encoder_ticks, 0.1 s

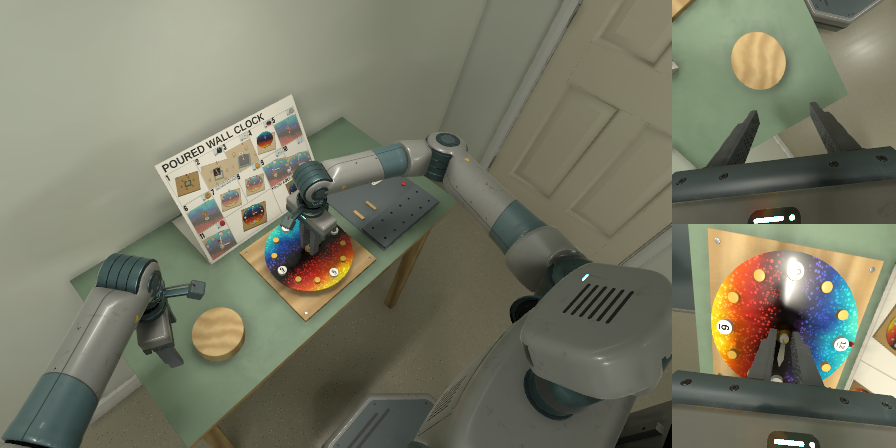R joints 79 29 -81 101 -99 96 -18, 600 -116 52, 0 0 -100, 100 -2 0, 23. L joints 106 49 -102 106 -80 87 -60, 586 286 155, 0 0 -100, -90 44 0, 80. Torso joints 649. Base. Camera 198 318 980, 35 -47 -81, -73 -68 8
2950,2382,1129,3198,927,3136,1840,23,3252,2611,884,3257,1134,3036,1360,80,649,0,0,2048

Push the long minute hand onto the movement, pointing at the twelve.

2951,2382,1130,3197,928,3137,1840,23,3252,2611,884,3257,1133,3036,1360,80,649,0,0,2048
